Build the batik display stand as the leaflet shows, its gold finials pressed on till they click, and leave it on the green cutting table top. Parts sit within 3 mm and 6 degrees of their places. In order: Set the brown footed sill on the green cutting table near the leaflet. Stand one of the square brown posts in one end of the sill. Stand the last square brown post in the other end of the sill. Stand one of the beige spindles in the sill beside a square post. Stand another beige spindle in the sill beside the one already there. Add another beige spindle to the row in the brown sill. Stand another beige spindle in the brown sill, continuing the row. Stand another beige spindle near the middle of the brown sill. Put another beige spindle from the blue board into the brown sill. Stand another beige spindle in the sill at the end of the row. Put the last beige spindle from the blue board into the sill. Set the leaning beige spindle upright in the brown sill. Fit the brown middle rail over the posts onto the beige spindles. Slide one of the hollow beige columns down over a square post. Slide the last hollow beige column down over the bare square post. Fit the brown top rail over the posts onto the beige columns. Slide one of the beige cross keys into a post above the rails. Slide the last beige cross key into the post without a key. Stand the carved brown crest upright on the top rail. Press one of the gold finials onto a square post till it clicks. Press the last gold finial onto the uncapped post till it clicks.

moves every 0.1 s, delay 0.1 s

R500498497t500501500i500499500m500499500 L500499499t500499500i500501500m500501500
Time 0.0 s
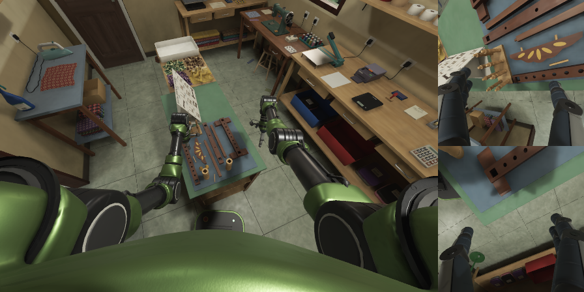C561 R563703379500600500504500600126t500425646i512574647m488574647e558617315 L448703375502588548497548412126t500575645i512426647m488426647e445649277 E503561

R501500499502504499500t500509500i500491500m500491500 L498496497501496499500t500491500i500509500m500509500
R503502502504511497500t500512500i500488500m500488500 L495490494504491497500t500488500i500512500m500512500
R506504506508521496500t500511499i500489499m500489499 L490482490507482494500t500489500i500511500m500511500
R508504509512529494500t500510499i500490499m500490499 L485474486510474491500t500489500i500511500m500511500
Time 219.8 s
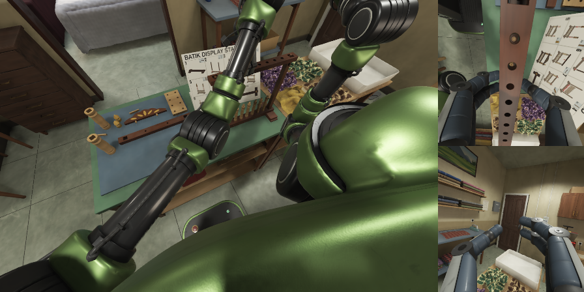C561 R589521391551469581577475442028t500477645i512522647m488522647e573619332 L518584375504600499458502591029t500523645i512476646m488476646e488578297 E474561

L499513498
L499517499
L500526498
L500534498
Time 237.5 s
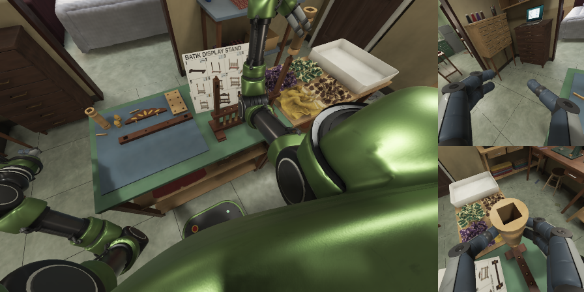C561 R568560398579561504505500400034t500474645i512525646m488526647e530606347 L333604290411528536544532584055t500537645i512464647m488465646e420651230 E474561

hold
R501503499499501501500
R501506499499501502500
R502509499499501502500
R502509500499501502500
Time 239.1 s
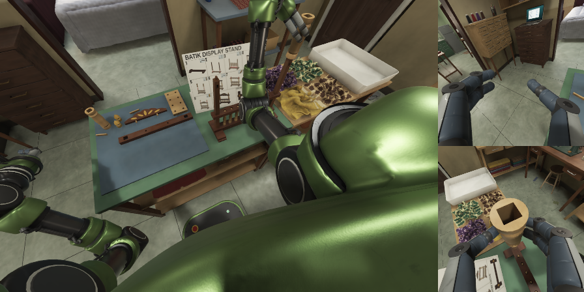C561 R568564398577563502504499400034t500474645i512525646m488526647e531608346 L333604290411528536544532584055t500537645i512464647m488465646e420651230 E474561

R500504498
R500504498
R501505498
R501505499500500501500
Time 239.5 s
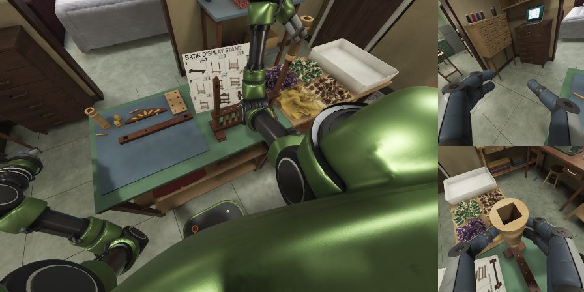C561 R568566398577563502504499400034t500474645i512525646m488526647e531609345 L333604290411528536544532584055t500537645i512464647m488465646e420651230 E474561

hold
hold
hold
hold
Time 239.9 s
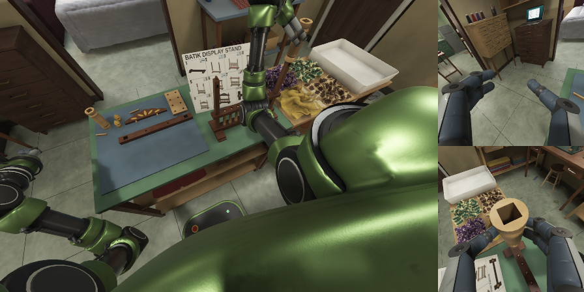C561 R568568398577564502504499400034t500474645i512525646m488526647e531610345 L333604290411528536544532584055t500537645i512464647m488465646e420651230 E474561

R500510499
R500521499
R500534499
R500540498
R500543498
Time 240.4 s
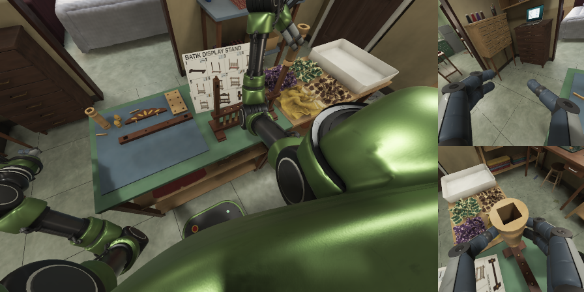C561 R568573398577564502504499400034t500474645i512525646m488526647e531614342 L333604290411528536544532584055t500537645i512464647m488465646e420651230 E474561

R500544498
R500544499
R500544499
R500544499500500499500
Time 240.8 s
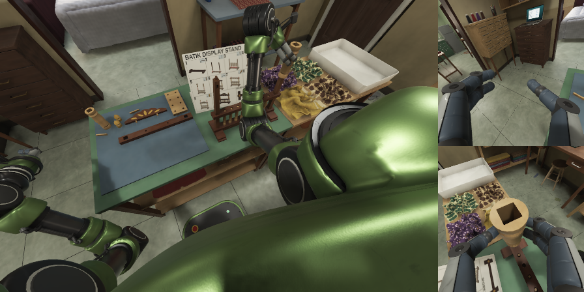C561 R568587398577564502504499400034t500474645i512525646m488526647e532624334 L333604290411528536544532584055t500537645i512464647m488465646e420651230 E474561

R500543499
R500541499
R500537498
R500530498
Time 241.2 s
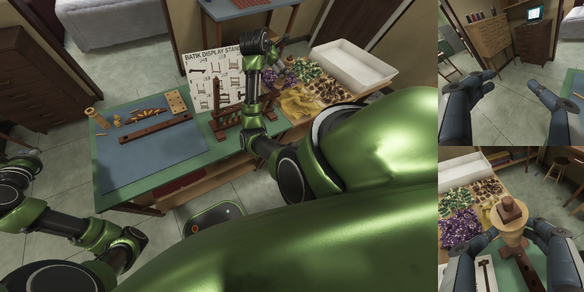C561 R568602398577563502504498400034t500474645i512525646m488526647e533633326 L333604290411528536544532584055t500537645i512464647m488465646e420651230 E474561

R501522499
hold
R501505499
R500501499
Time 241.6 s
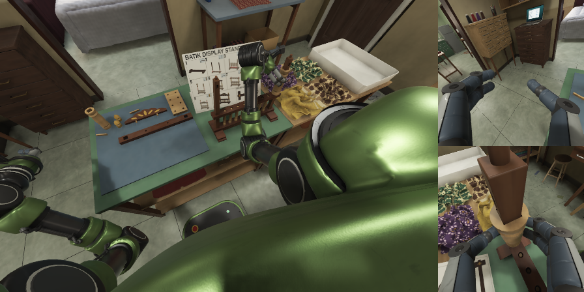C561 R568610398577563502504499400034t500474645i512525646m488525647e534637320 L333604290411528536544532584055t500537645i512464647m488465646e420651230 E474561

hold
hold
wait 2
Rt500510498i500491498m500490497 L505505512501501498500t500506500i500494500m500494500
R500499499t500501500i500499500m500499500 L510511527502502495500
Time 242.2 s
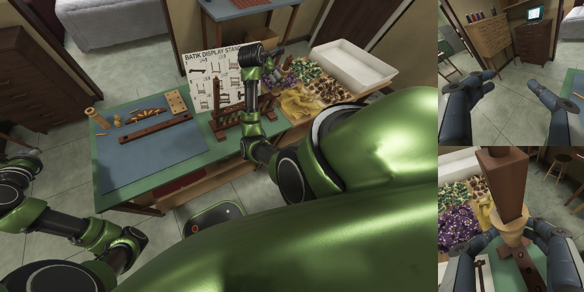C561 R568611398577563502504499400034t500474645i512525646m488525647e534637320 L333604290411528536544532584055t500537645i512464647m488465646e420651230 E474561

R499499499t500499500i500501500m500502500 L517519547503504491500
R498497499t500498500i500503500m500503500 L521524561503505488500
R492492499t500497500i500504500m500504500 L524528569503505486500
R484486499t500492500i500508500m500508500 L525530573504505486500
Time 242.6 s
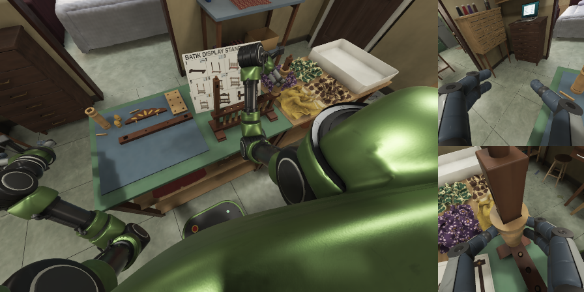C561 R567611398577563502504499400039t500472645i512527647m488528647e534637320 L337609303415534539549527583066t500542645i512459647m488459646e421651233 E474561

R478481499t500490500i500509500m500509500 L526530573504505486500
R477480499t500493500 L526531573503505485500
R483485498 L525531573503504485500
R491491498 L523532574503503485500
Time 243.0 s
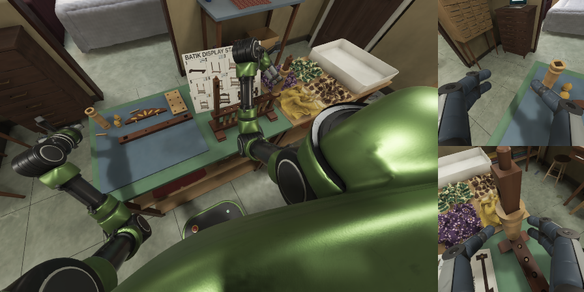C561 R561606398577563502504499400056t500463645i512536647m488536647e531634323 L345619327423546545556515581066t500543645i512459647m488459646e421649240 E474561

L519533573502501485500
L514534569501499486500
L503531555500497489500
L494526538499496492500
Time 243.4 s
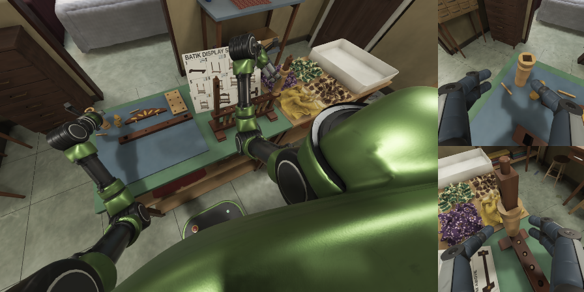C561 R559604398577563502504499400058t500462645i512537647m488537647e529633324 L352630351433557547559503581066t500543645i512459647m488459646e420645251 E474561

L491516520
hold
L497502501
hold
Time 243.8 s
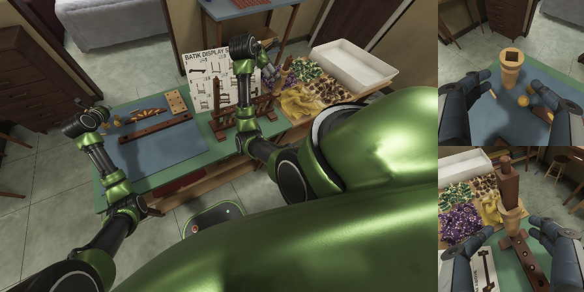C561 R559604398577563502504498400058t500462645i512537647m488537647e529633324 L350637361435562544556500583066t500543645i512459647m488459646e418642256 E474561

hold
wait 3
L499499498
hold
hold
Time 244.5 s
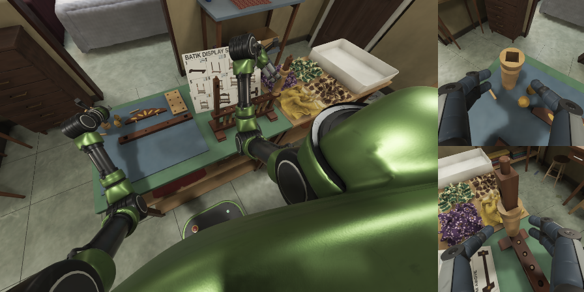C561 R559604398577563502504498400058t500462645i512537647m488537647e529633324 L350638361435562544556500583066t500543645i512459647m488459646e417642257 E474561

hold
hold
L496502501t500495500i500505500m500505500
L493506504
L488510507501500501500t500495500i500505500m500505500
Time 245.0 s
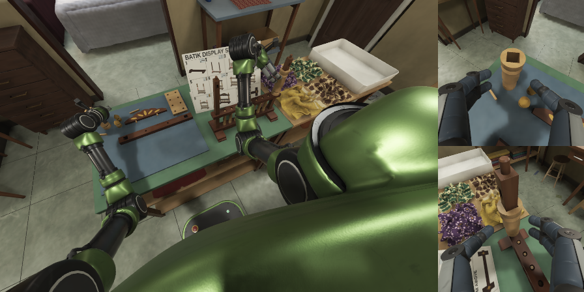C561 R559604398577563502504498400058t500462645i512537647m488537647e529633324 L349638361435562544556500583062t500540645i512461647m488461646e417642257 E474561

L486512509t500495500i500505500m500505500
L486513509t500495500i500505500m500505500
L487511508t500495500i500505500m500505500
L490508506500500500500t500495500i500505500m500505500
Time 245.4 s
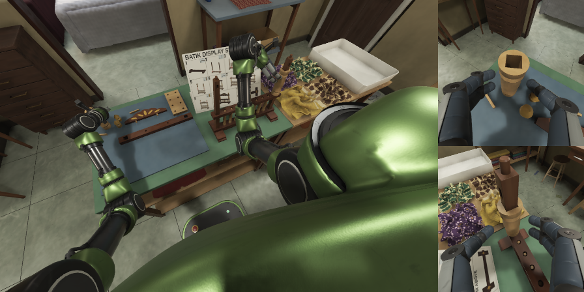C561 R559604398577563502504498400058t500462645i512537647m488537647e529633324 L344642364435561545556500583050t500534645i512466647m488467647e416641258 E474561

L493505504t500495500i500505500m500505500
L497503502t500495500i500505500m500505500
Lt500495500i500506500m500505500
Lt500495500i500506500m500505500
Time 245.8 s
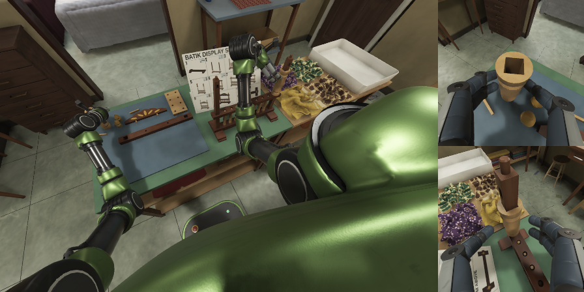C561 R559604398577563502504498400058t500462645i512537647m488537647e529633324 L342644366435561545556500583039t500529646i512472647m488472647e414640259 E474561

Lt500499500i500501500m500501500
Lt500491497i500506498m500506498
Lt500483494i500512496m500512496
Lt500478492i500517495m500517495
L500499499
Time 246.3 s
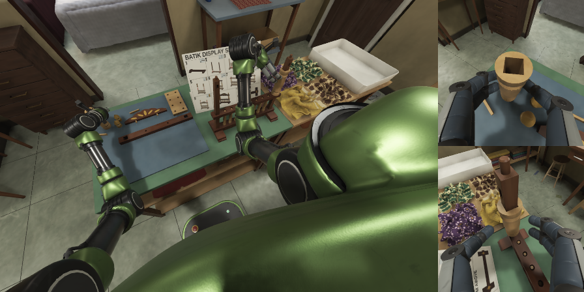C561 R559604398577563502504498400058t500462645i512537647m488537647e529633324 L342644366435561545556500583035t500526645i512474647m488474646e414640259 E474561

Li500518494m500517495
hold
R500493498500498501500 L500494499
R498481497500494503500 L501484499500500501500
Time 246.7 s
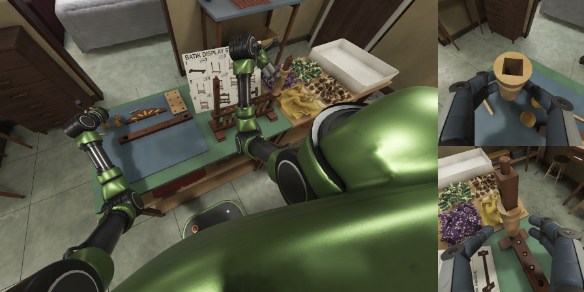C561 R559604398577563502504498400058t500462645i512537647m488537647e529633324 L342644366435561545556500583034t500525645i512474646m488474646e414639259 E474561

R498463494500488504500 L508470499498501504500
R500445491501483505500 L522457498496502509500
R507434489504481503500 L539450498495504511500
R516430487508482501500 L554449497495505510500
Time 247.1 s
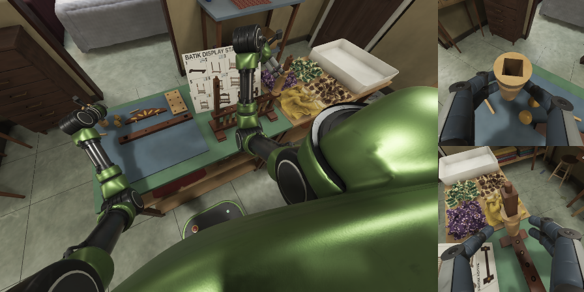C561 R559595397575566510514499401058t500462645i512537647m488537647e529630328 L344637366433560544557504582034t500525645i512474646m488474646e415639260 E474561

R531441484512490499500 L564451497496507507500
R546460479515502499500 L570453497497507504500
R557485475515515500500 L572456497498507501500
R561508472512525501500 L573457497499507500500
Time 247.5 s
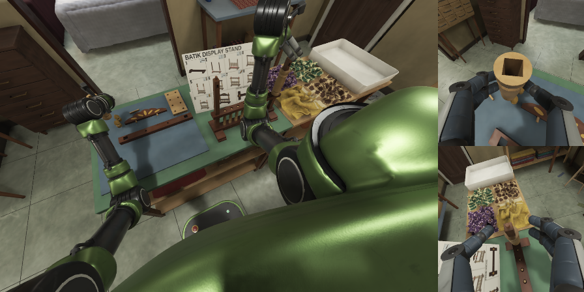C561 R566575393572564527528510404058t500462645i512537647m488537647e534623336 L363621366430555546562513577034t500525645i512474646m488474646e421639263 E474561

R560524471508531502500 L574458497500507499500
R557533471505533503500 L574459496500508498500
R549534474504530503500 L574460496501508497500
R539529478503525502500 L573459496501508497500
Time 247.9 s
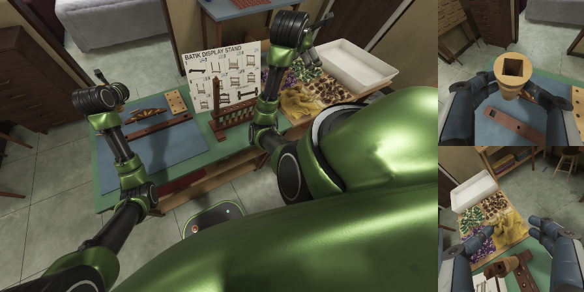C561 R586580384576564512498521402058t500462645i512537647m488537647e543629331 L387607365435556551568514572034t500525645i512474646m488474646e428638268 E474561

R526520484502517501500 L573459496502507497500
L573459496502508497500
R504503495500504500500 L573459496502508496500
L573459496503508496500
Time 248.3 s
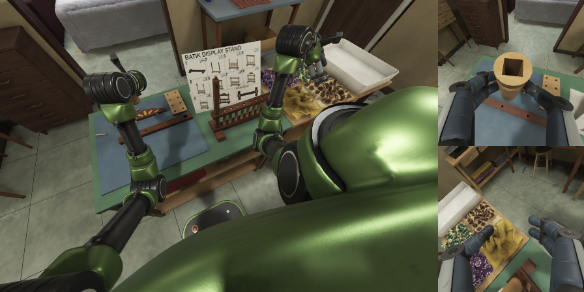C561 R597588378575565496475523406058t500462645i512537647m488537647e547633326 L411594365441557557574510566034t500525645i512474646m488474646e436634275 E474561

R499499498 L573460495503508496500
L573460495503508497500
L573459495503508497500
L573459495503509497500
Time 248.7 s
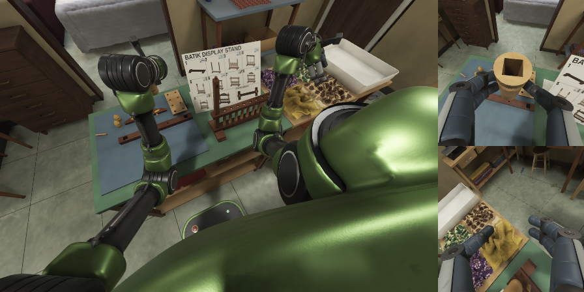C561 R597588378575565495474523406058t500462645i512537647m488537647e547633326 L435581364449557564580505559034t500525645i512474646m488474646e448627283 E474561

L573459494503509496500
L573459494504509496500
L573460494504509497500
L574462494504509497500
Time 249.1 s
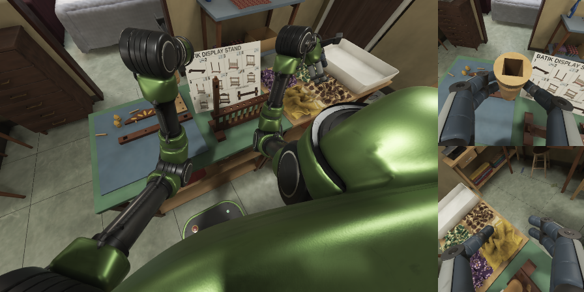C561 R597588378575565495474523406058t500462645i512537647m488537647e547633326 L459568364457556571586500551034t500525645i512474646m488474646e461618288 E474561

L574467494501508497500
L573475494498506497500
L560489494495503499500
L540506495494500500500
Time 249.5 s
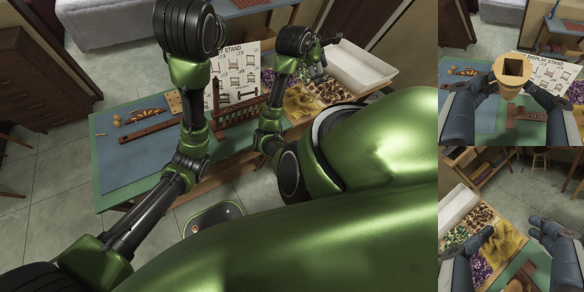C561 R597588378575565495474523406058t500462645i512537647m488537647e547633326 L484557363466557575590497544034t500525645i512474646m488474646e477609290 E474561

L519514497494499501500
L506512498
hold
hold
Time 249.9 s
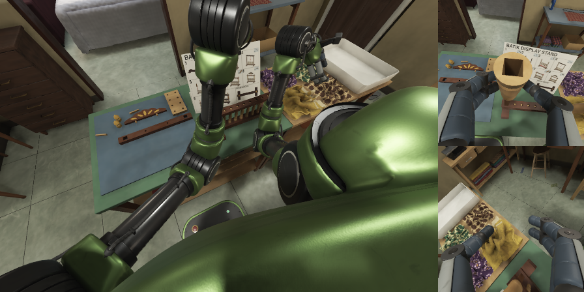C561 R596588378575565495474523406058t500462645i512537647m488537647e546633326 L494560362465561571590500544034t500525645i512474646m488474646e483606288 E474561

hold
hold
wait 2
L498499498
hold
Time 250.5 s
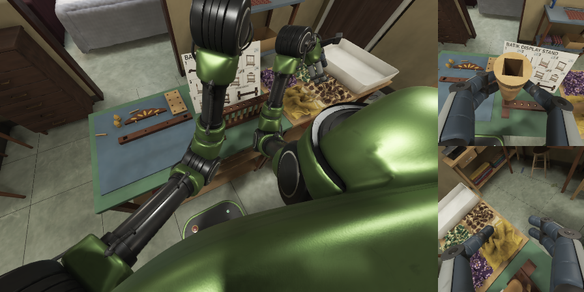C561 R596588378575565495474523406058t500462645i512537647m488537647e546633326 L494560362465561571590500544034t500525645i512474646m488474646e483607288 E474561

hold
hold
L499503499500499499500
L499506499499499499500
L499509499498498499500
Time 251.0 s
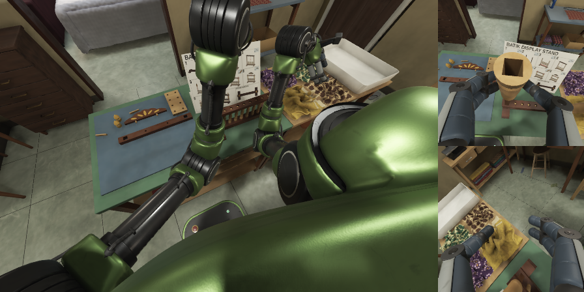C561 R596588378575565495474523406058t500462645i512537647m488537647e546633326 L494561362465561571590500544034t500525645i512474646m488474646e483607288 E474561

L499509499
L499507499
hold
hold
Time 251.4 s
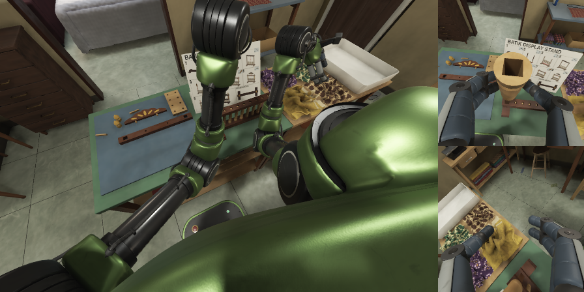C561 R596588378575565495474523406058t500462645i512537647m488537647e547633326 L494564362465563569589500546034t500525645i512474646m488474646e482608287 E474561

hold
L500499498
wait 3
L500500498
L500502497
L500504497
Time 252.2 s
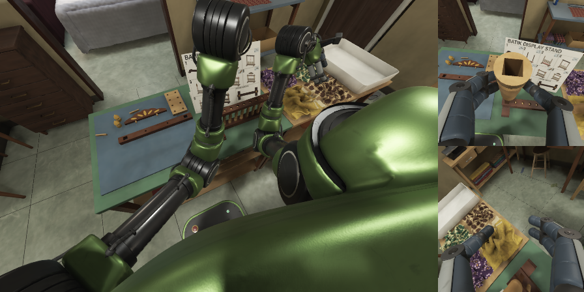C561 R596588378575565495474523406058t500462645i512537647m488537647e546633326 L494564362465563569589500546034t500525645i512474646m488474646e482609287 E474561

L499504498
L499504498
L499504499
L499504498499500500500
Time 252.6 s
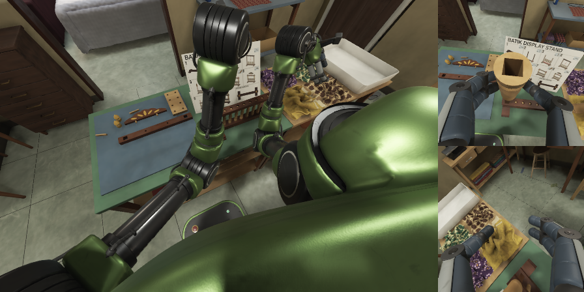C561 R596588378575565495474523406058t500462645i512537647m488537647e546633326 L494566362465563569589500546034t500525645i512474646m488474646e482610286 E474561

L500503499
L500503499t500481494m500518494
L500503499
hold
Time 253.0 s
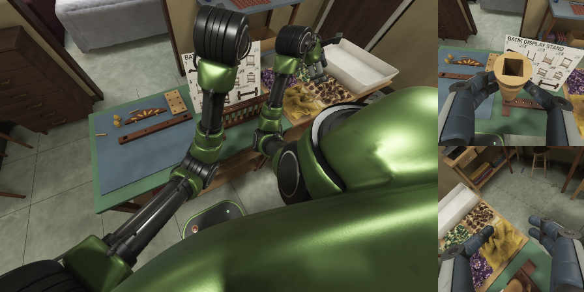C561 R596588378575565495474523406058t500462645i512537647m488537647e546633326 L494567362465564568589501546034t500526645i512474646m488474646e482611286 E474561

hold
hold
L499499498
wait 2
L499510498
L499521498
